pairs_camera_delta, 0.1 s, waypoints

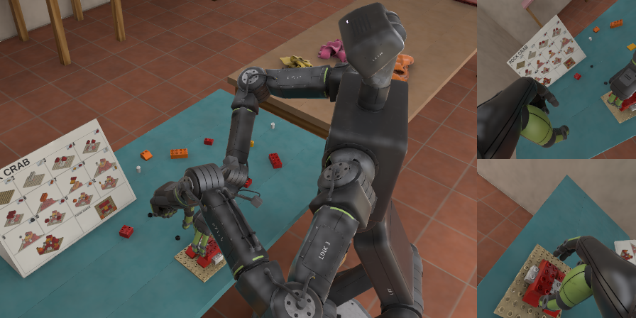R -79 244 1385, -5 76 65, -65 47 -59, 73, tips 15 3 125, 24 90 126, 7 91 125, -10 40 66, -22 39 60. L -142 137 1103, -3 76 65, 75 45 -49, 22, tips 15 -21 124, 15 -73 125, 6 -44 74, -10 -40 66, -22 -40 59. Base. Camera 1164, 4 -76 -65

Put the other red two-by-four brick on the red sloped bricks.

R: position x=+3 y=-10 z=+1 rotation rx=+0.0 ry=+0.4 rz=+0.3 grip=-19 thumb thumb_x=+0 thumb_y=+10 thumb_z=+0 index index_x=+0 index_y=-11 index_z=+0 middle middle_x=+0 middle_y=-12 middle_z=+0 ring ring_x=+0 ring_y=+0 ring_z=+0 little little_x=+0 little_y=+0 little_z=+0 | L: position x=-1 y=-1 z=+0 rotation rx=-0.1 ry=+0.0 rz=+0.0 grip=+1 thumb thumb_x=+0 thumb_y=-1 thumb_z=+0 index index_x=+0 index_y=+0 index_z=+0 middle middle_x=+0 middle_y=+0 middle_z=+1 ring ring_x=+0 ring_y=+0 ring_z=+0 little little_x=+0 little_y=+0 little_z=+0 | base forward=+0 left=+0 turn_left=+0.1
